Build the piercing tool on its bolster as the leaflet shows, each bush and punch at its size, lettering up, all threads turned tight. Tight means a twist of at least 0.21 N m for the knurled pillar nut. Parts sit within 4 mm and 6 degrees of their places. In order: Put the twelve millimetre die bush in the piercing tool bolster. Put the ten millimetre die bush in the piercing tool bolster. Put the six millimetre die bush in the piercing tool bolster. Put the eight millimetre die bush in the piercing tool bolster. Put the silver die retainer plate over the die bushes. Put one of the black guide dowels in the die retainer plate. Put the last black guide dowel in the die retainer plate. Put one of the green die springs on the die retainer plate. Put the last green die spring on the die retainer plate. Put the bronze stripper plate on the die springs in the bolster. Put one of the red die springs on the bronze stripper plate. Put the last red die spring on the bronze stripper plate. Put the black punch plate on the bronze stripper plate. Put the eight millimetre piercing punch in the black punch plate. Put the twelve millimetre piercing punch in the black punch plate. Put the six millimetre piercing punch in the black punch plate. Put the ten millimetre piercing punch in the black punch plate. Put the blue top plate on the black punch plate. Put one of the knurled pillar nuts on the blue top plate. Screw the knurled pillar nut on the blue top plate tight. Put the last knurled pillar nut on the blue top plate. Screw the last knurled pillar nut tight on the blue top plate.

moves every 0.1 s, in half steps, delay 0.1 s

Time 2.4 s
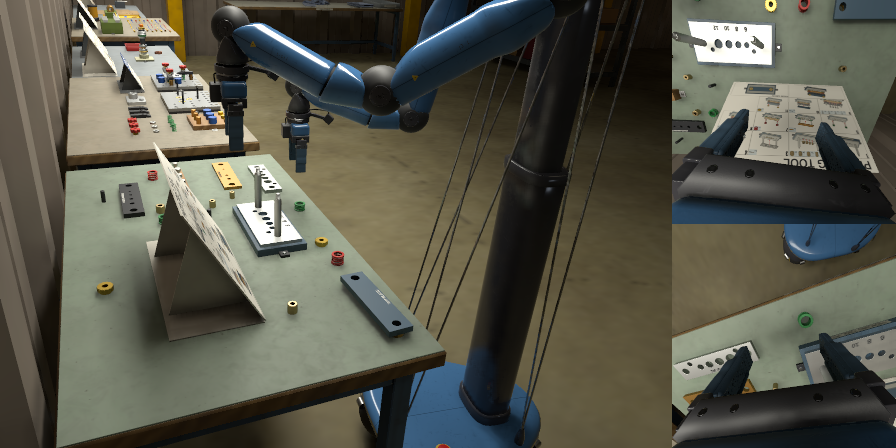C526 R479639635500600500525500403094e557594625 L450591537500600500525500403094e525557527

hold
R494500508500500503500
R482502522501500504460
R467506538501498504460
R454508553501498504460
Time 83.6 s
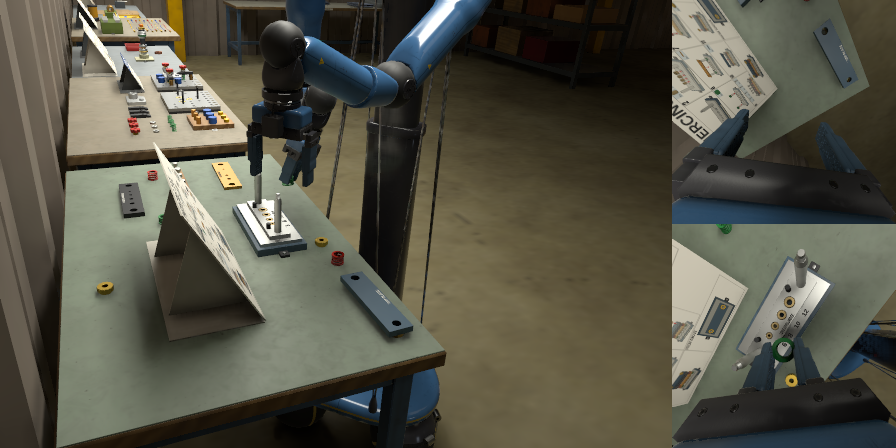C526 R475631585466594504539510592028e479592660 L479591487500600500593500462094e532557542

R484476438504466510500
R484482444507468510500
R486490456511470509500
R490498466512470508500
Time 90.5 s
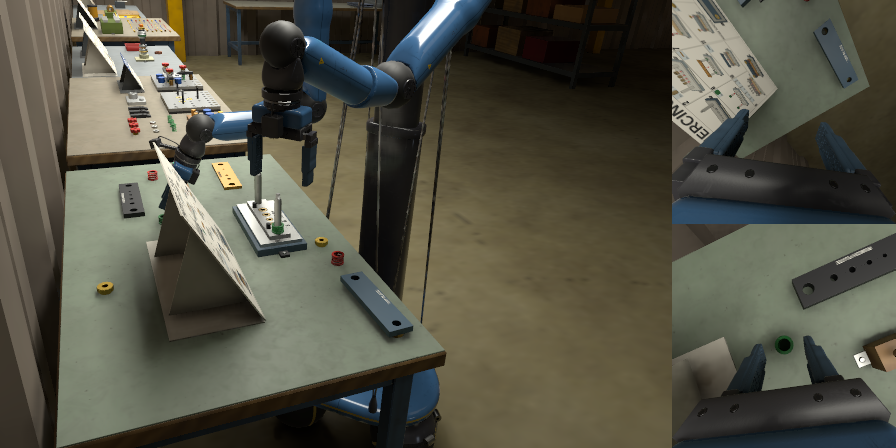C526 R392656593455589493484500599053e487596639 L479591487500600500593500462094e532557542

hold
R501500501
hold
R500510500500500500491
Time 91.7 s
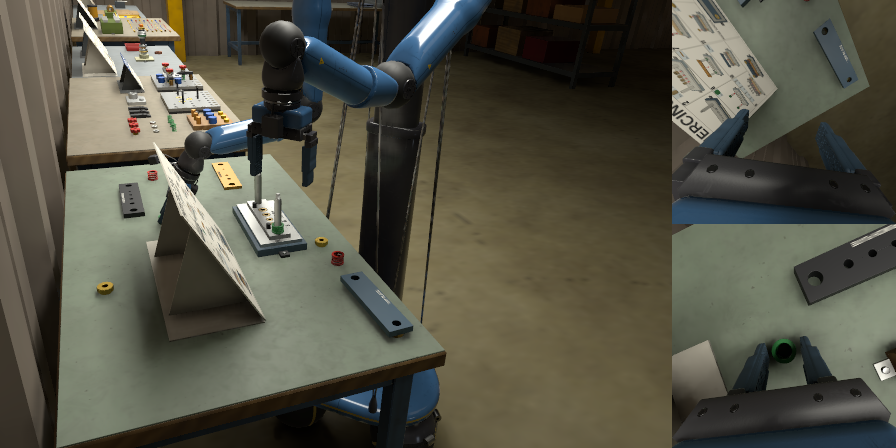C526 R391666592455589493484500599044e484596637 L479591487500600500593500462094e532557542

R501500501500500500460
R500500500500500500460
R500500500500500500460
hold
R500498500500500500460
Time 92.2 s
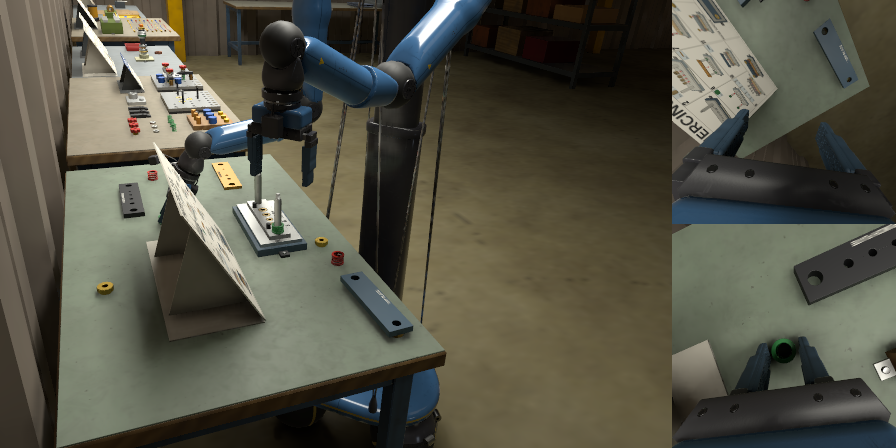C526 R391666592455589493484500599033e484596637 L479591487500600500593500462094e532557542

hold
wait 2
R501498501
R508486503500500497500
R517470504502500496500
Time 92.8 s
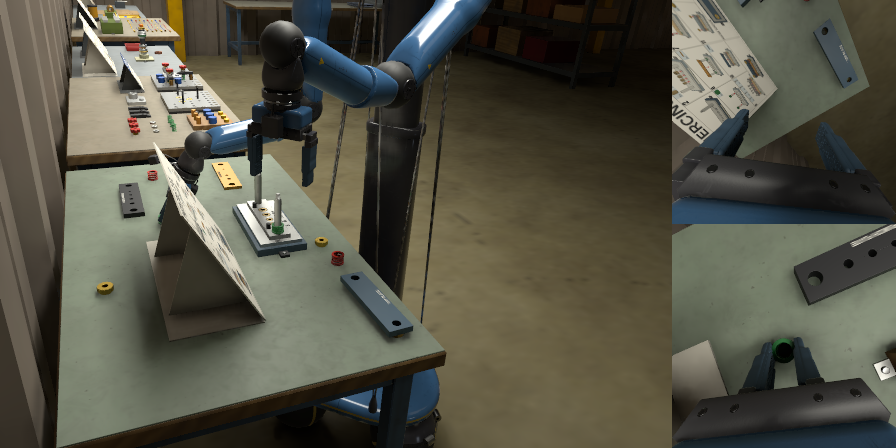C526 R391666592455589493484500599029e484596637 L479591487500600500593500462094e532557542

R537456504505498493500
R558448504506498489500
R576444503506498489500
R588444504506498489500
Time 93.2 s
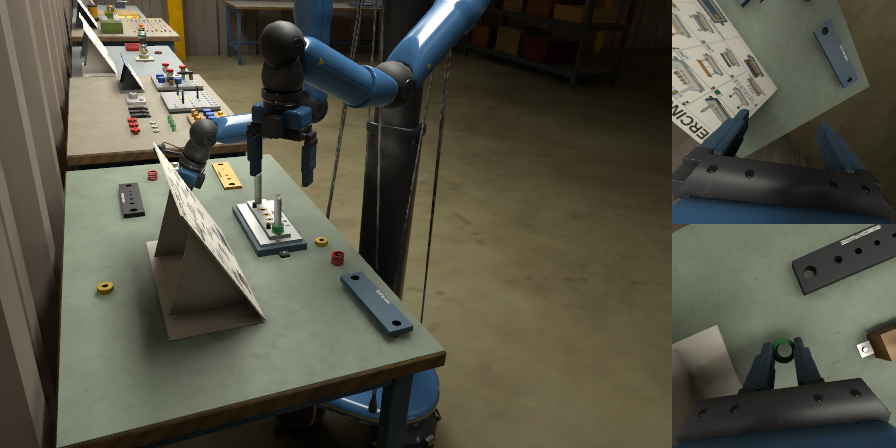C526 R399657593460591495483498599029e489595640 L479591487500600500593500462094e532557542

R592444505505496493500
R590446507504496496500
R589446511501496499500
R587446515497496503500
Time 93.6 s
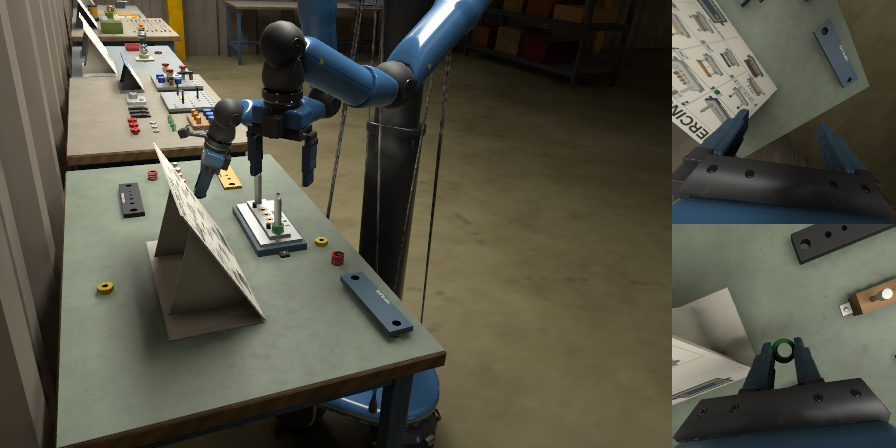C526 R418645594464593498480495598029e498594650 L480591487500600500593500462094e532557542

R585446522494496508500
R584446529493496510500
R576450536493496510500
R568458538493496510500
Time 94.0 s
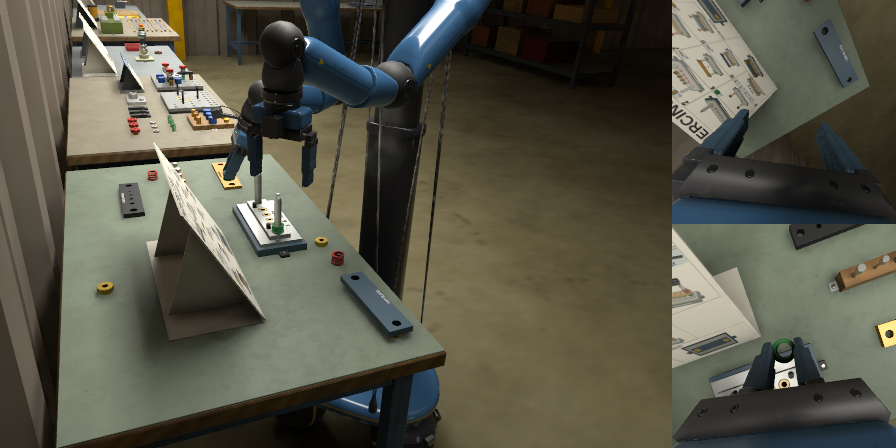C526 R437633599460591493477497597029e505587669 L479591487500600500593500462094e532557542

R556472538494496505500
R542488534
R531502525
R522508515
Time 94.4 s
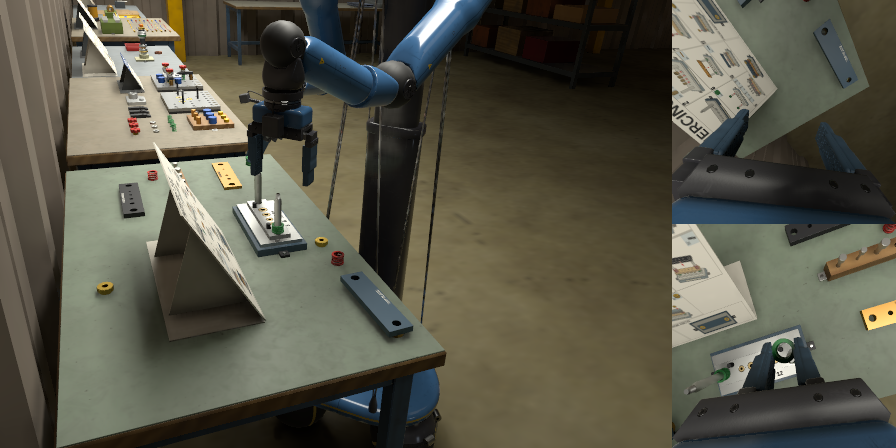C526 R450626607456589488475500597029e501577689 L480591487500600500593500462094e532557542

R511506506
R504502502
hold
hold
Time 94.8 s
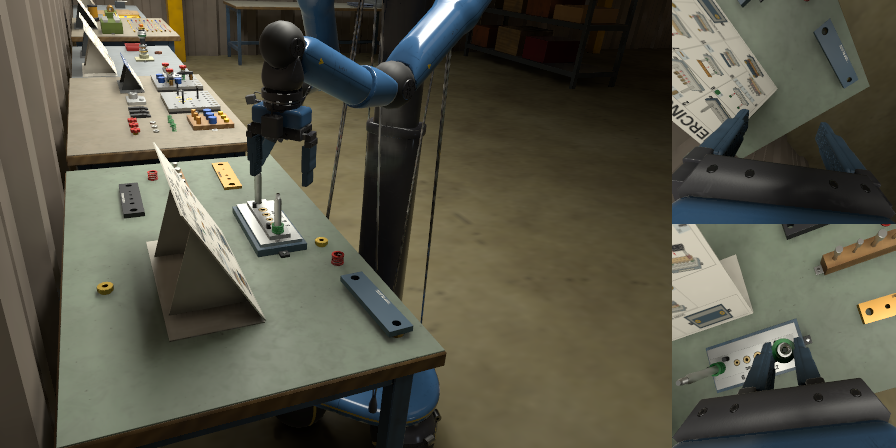C526 R453627609456589489475500597029e497574693 L479591487500600500593500462094e532557542

R500506500
R500510500
R500510500
R501508499
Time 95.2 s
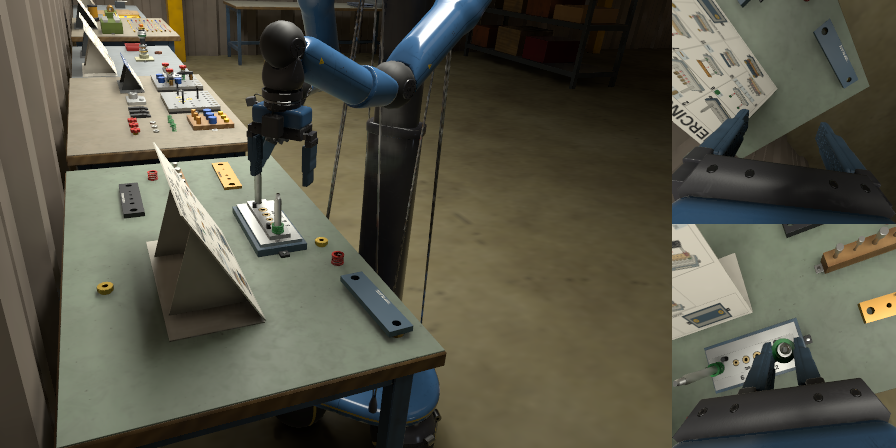C526 R453629609456589489475500597029e497575693 L479591487500600500593500462094e532557542

R501508499
R500510500
R500520500
R501530501
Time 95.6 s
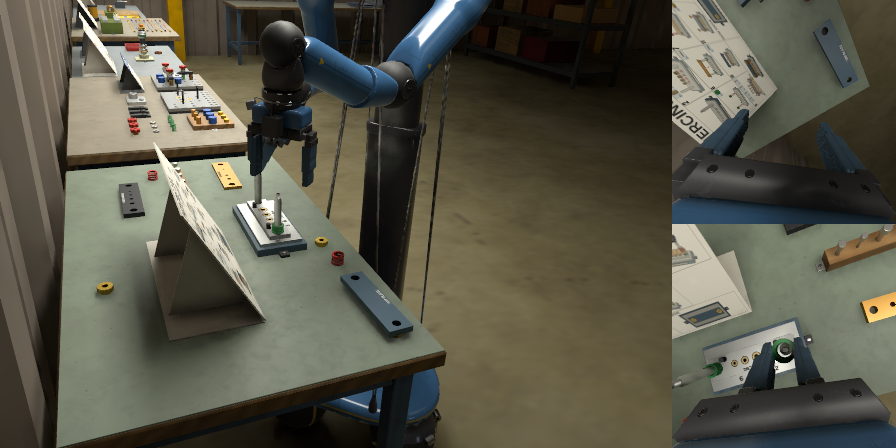C526 R453632609456589489475500597029e496575693 L479591487500600500593500462094e532557542

R500534500
R500534500
R500534500
R501534501
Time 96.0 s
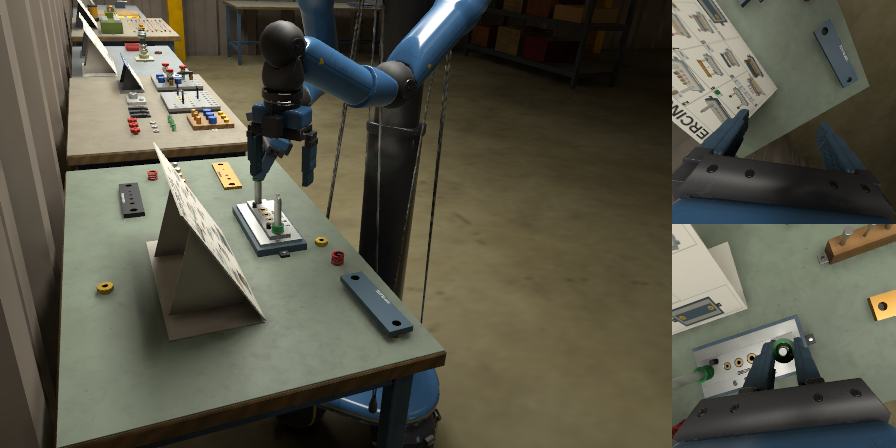C526 R453639609456589489475500597029e496575693 L479591487500600500593500462094e532557542

R501534501
R500534500
R500534500
R500534500
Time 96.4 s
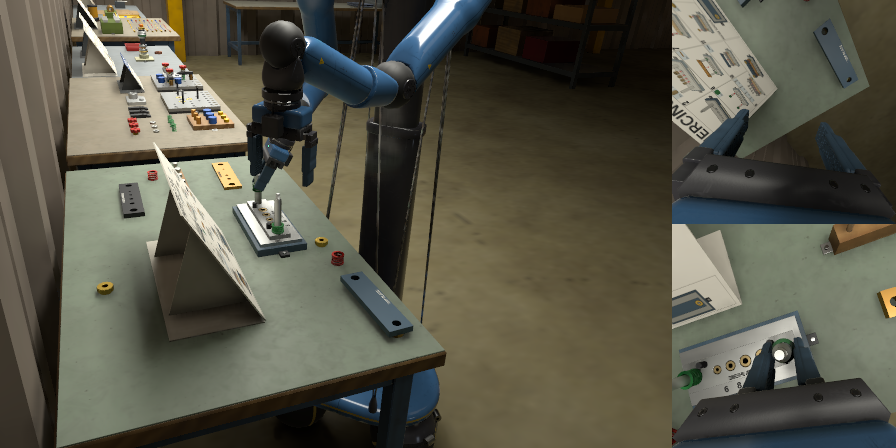C526 R453647609456589489475500597029e496576691 L479591487500600500593500462094e532557542

R500534500
R501532501
R501522501
R500512500
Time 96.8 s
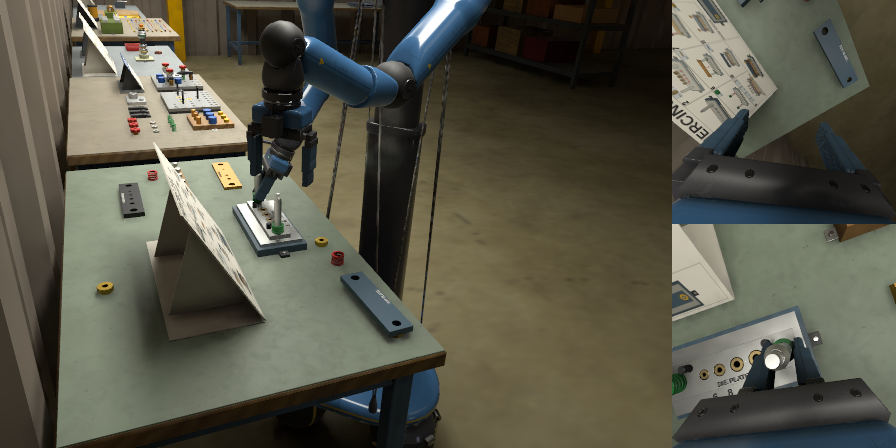C526 R453655609456589489475500597029e496577690 L479591487500600500593500462094e532557542

R500508500
R500506500
hold
hold
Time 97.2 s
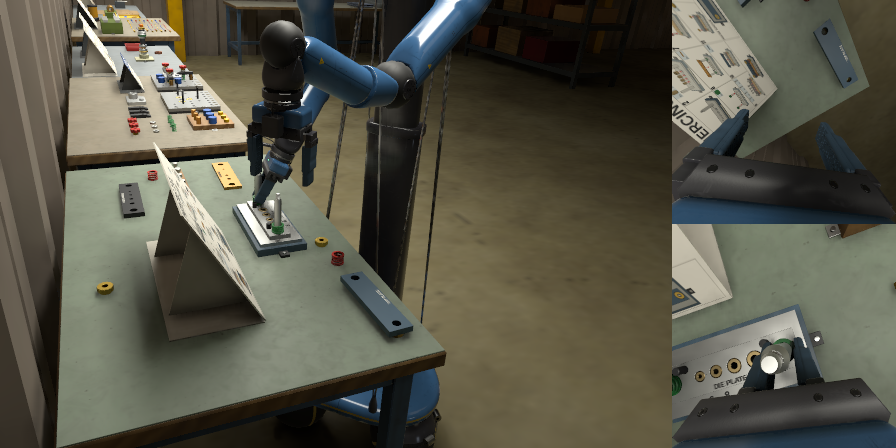C526 R453656609456589489475500597029e495578689 L480591487500600500593500462094e532557542

R500502500500500500511
hold
hold
hold
hold
